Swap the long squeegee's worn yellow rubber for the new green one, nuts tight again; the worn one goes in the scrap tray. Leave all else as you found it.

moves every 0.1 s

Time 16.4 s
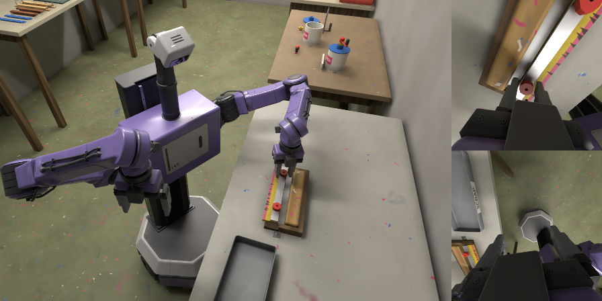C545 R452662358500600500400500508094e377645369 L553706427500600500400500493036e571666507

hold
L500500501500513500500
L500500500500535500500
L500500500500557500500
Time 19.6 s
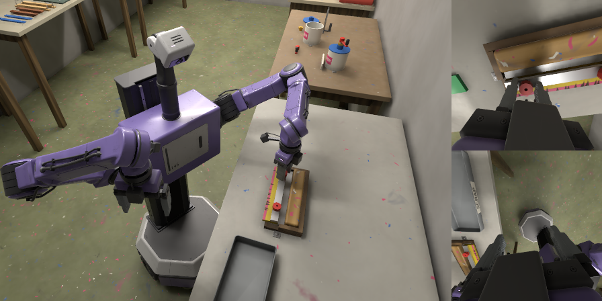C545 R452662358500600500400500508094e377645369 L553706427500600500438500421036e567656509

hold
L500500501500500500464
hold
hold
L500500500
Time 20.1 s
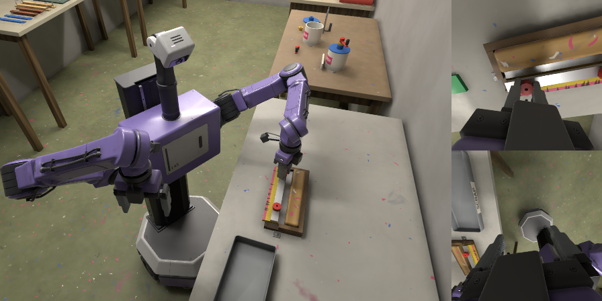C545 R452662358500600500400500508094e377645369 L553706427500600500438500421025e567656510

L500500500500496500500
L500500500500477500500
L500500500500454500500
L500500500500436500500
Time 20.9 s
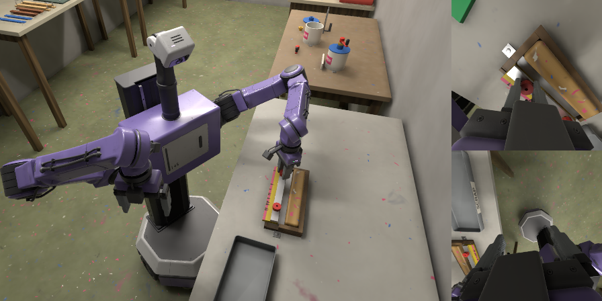C545 R452662358500600500400500508094e377645368 L553706427500600500543500410025e568658509

L500500500500424500500
L500500500500424500500
L500500500500424500500
L500500500499424500500
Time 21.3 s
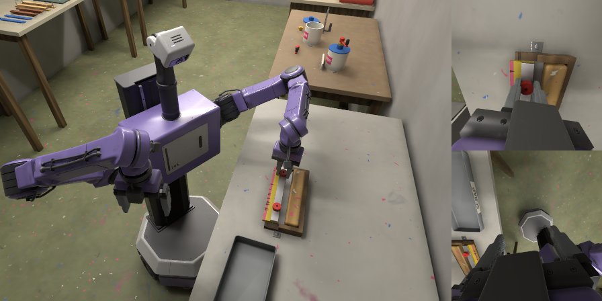C545 R452662358500600500400500508094e377645368 L553706427500600500596500471025e568659509

L500500500499424500500
L500500500499424500500
L500500500500425500500e503507499
L500500500500425500500
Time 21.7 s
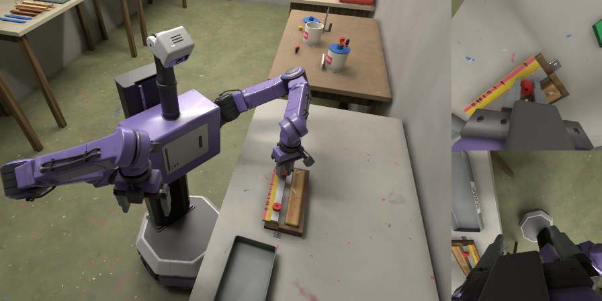C545 R452662358500600500400500508094e377645369 L553706427500600500585500552025e569660509

L500500500500424500500
L500500500500424500500
L500500500500424500500
L500500499500424500500
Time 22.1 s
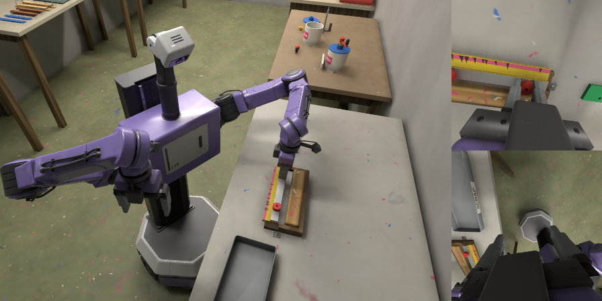C545 R452662358500600500400500508094e377645369 L553706427500600500519500598025e570662508

L500500500500424500500
L500500500500424500500
L501500500500424500500
L501500500500424500500e503509498
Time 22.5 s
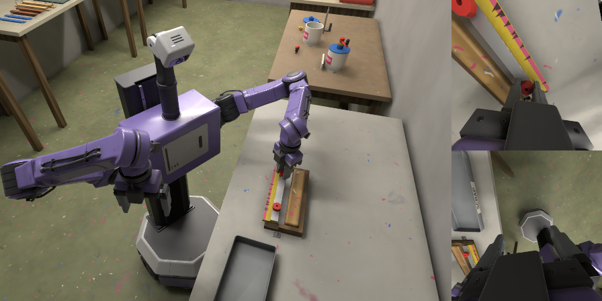C545 R452662358500600500400500508094e377645368 L553706427500600500439500580025e570663508

L501500500500424500500
L501500500500424500500
L501500500500428500500
L500500500500448500500
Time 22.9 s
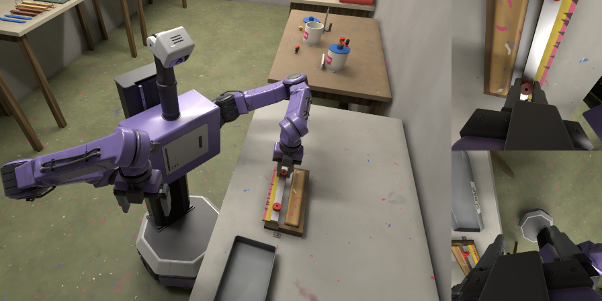C545 R452662358500600500400500508094e377645369 L553706427500600500400500510025e571666507

L500500500500470500500
hold
hold
hold
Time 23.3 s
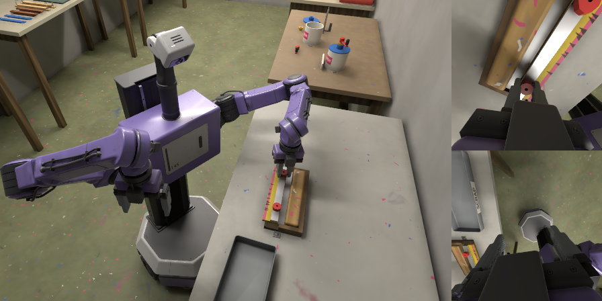C545 R452662358500600500400500508094e377645369 L553706427500600500400500493025e571666507

hold
L500500500500500500511
hold
hold
hold
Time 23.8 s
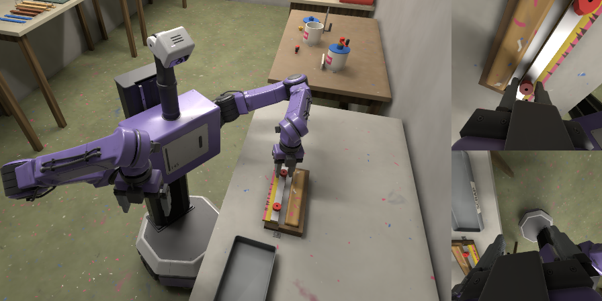C545 R452662358500600500400500508094e377645369 L553706427500600500400500493036e571666507

L500500500500513500500
L500500500500535500500
L500500500500557500500
L500500501500569500500
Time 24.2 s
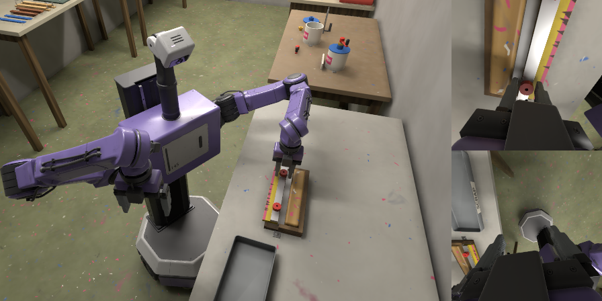C545 R452662358500600500400500508094e377645369 L553706427500600500405500531036e571665507

L500499500500574500500
L500499501500575500500
L500499500500576500500
L500500500500576500500
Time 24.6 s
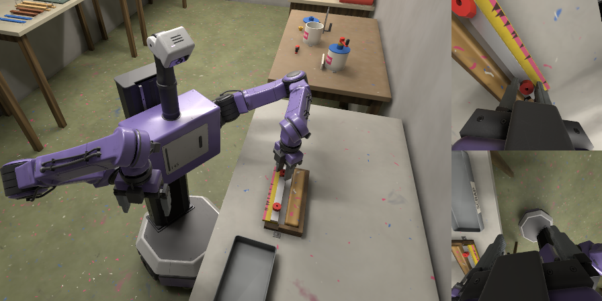C545 R452662358500600500400500508094e377645369 L553706427500600500458500591036e570663508

L500500500500576499500
L500500500500575500500
L500500500500576500500
L500500500500576500500
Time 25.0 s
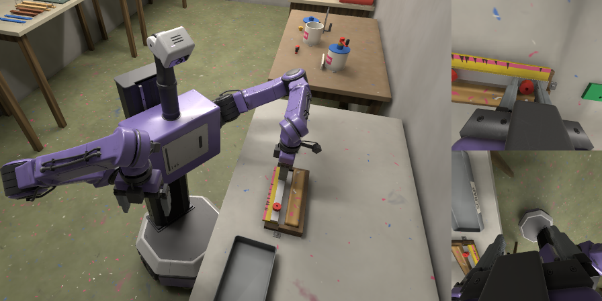C545 R452662358500600500400500508094e377645369 L553706427500600500540500592036e570661508

L500500500499576500500e499499501
L500500500500576500500
L500500500500575500500
L500500500500576500500
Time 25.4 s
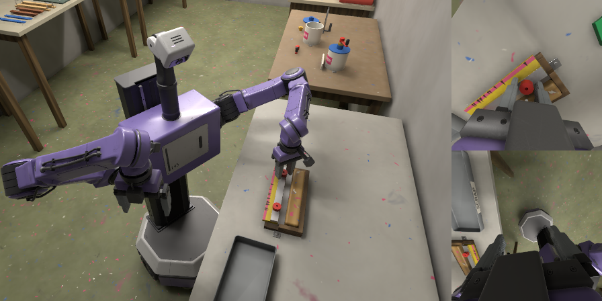C545 R452662358500600500400500508094e377645369 L553706427500600500595500532036e569660508

L500500500500576500500
L500500500500576500500
L500499501500575500500
L500500501500575500500
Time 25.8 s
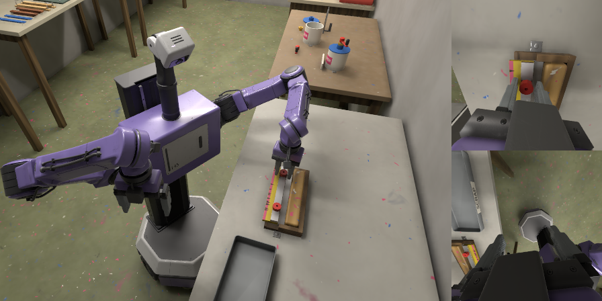C545 R452662358500600500400500508094e377645369 L553706427500600500587500451036e568658509

L500499500500576500500
L500500500500576500500
L500500500500576500500
L500500500500576500500e500499501
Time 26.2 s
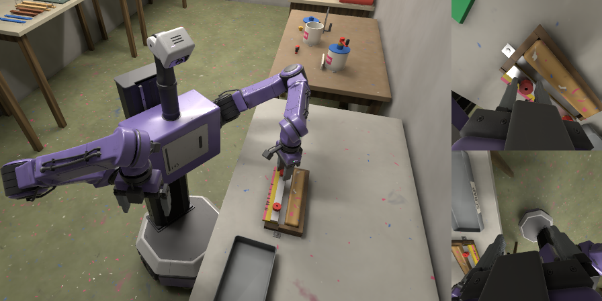C545 R452662358500600500400500508094e377645369 L553706427500600500522500402036e568657509

L500500500500576500500
L500500500500576500500
L500500500500563500500
L500500500500541500500
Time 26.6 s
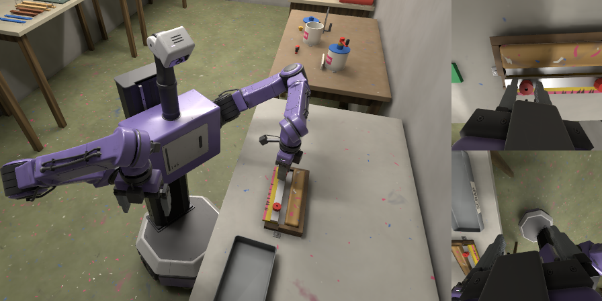C545 R452662358500600500400500508094e377645369 L553706427500600500447500415036e567656509

hold
hold
hold
hold
L500500500500500500464
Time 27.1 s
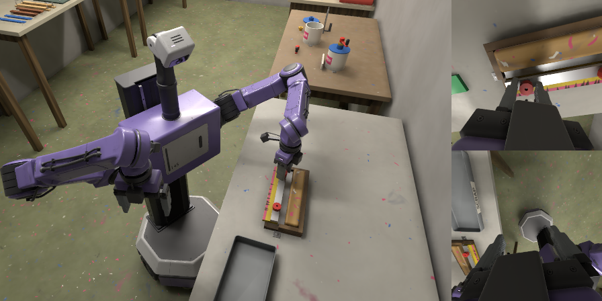C545 R452662358500600500400500508094e377645369 L553706427500600500438500421036e567656509

hold
hold
hold
L500500500500496500500
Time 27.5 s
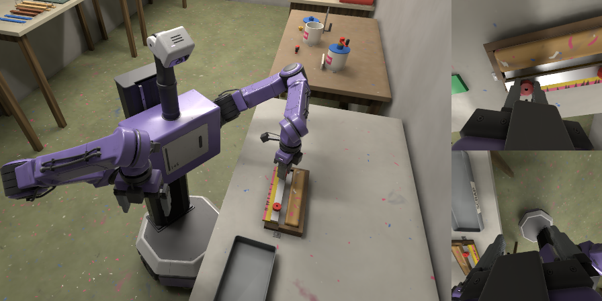C545 R452662358500600500400500508094e377645369 L553706427500600500438500421025e567656509

L500500500500476500500
L500500500500454500500
L500500500500436500500
L500500500500428500500
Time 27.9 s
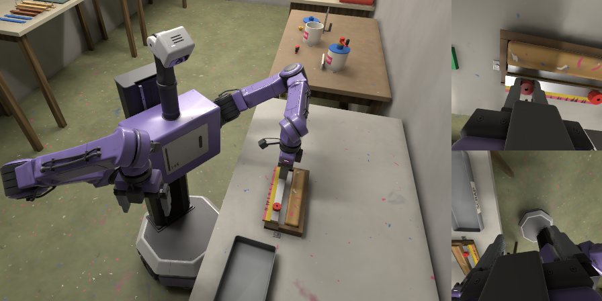C545 R452662358500600500400500508094e377645369 L553706427500600500482500402025e567656509

L500500500500425500500
L500500500500424500500e503506499
L500500500500424500500
L500500500500424500500
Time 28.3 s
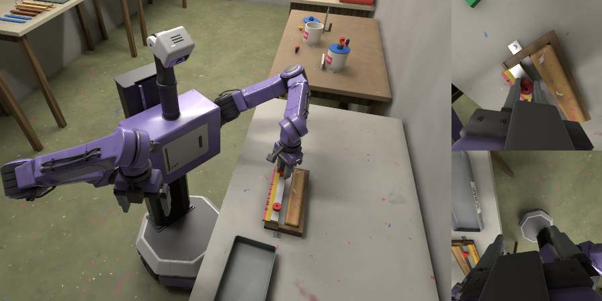C545 R452662358500600500400500508094e377645369 L553706427500600500561500420025e568658509

L500500500500424500500
L500500500500424500500
L500500500500424500500
L500500500500424500500
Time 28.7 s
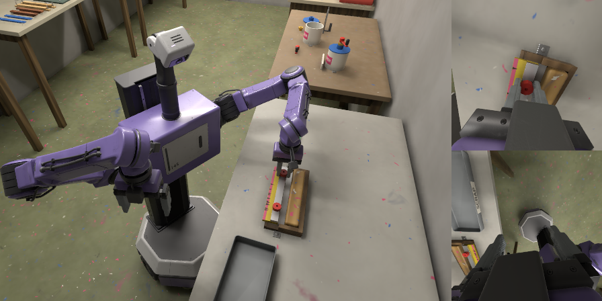C545 R452662358500600500400500508094e377645368 L553706427501600500600499492025e569659509

L500500499500424500500
L500500499499424500500
L500500499499425500500e503507499
L500500499499425500500
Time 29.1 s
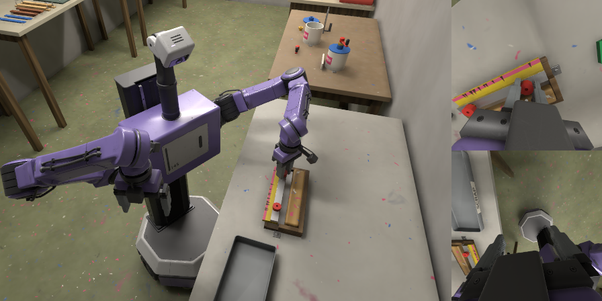C545 R452662358500600500400500508094e377645368 L553706427500600501573499569025e569660508

R500500500 L500500499499424500500
L500500500500424500500
L501500500500424500500
L501500500500424500500
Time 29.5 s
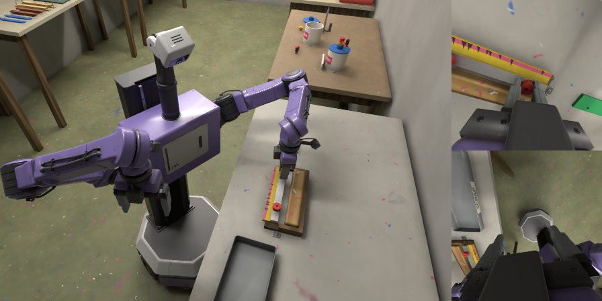C545 R452662358500600500400500508094e377645369 L553706427500600501498499600025e570662508

L501500500499424500500
L501500500499424500500
L501500500499424500500
L501500500500424500500e503509498
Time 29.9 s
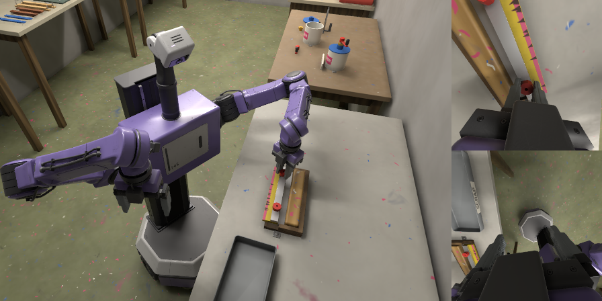C545 R451662358500600500400500508094e377645369 L553706427500600500424500565025e570663508

L501500500500424500500
L501500500500428500500
L500500500500447500500
hold
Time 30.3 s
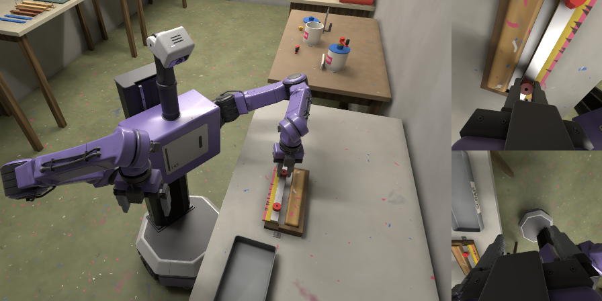C545 R452662358500600500400500508094e377645369 L553705427500600500400500498025e571666507

hold
hold
hold
hold
L500500500500500500511
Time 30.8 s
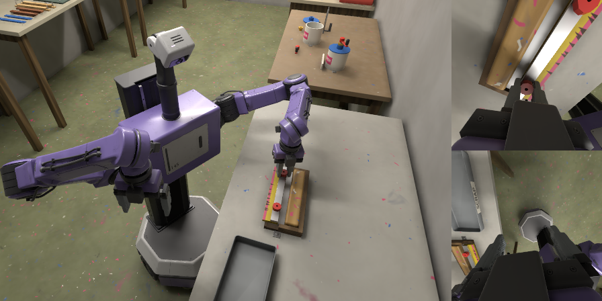C545 R452662358500600500400500508094e377645369 L553705427500600500400500493025e571666507

hold
hold
hold
L500500500500512500500
L500500500500535500500
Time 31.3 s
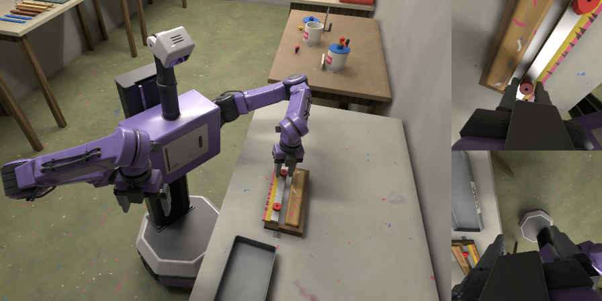C545 R452662358500600500400500508094e377645369 L553706427500600500400500495036e571666507

L500499500500556499500
L500499500500569499500
L500499500500574500500
L500500501500575500500
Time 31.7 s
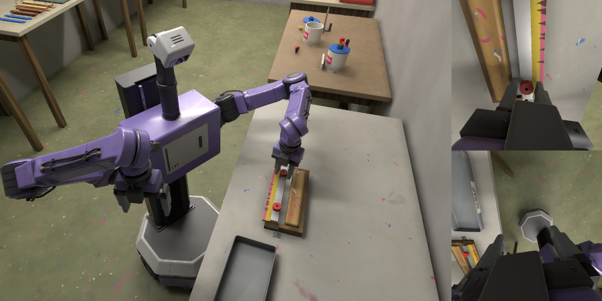C545 R452662358500600500400500508094e377645369 L553705427500600500418500558036e571664508

L500500500500576500500
L500500500500576500500
L500500500500576500500
L500500500500576500500
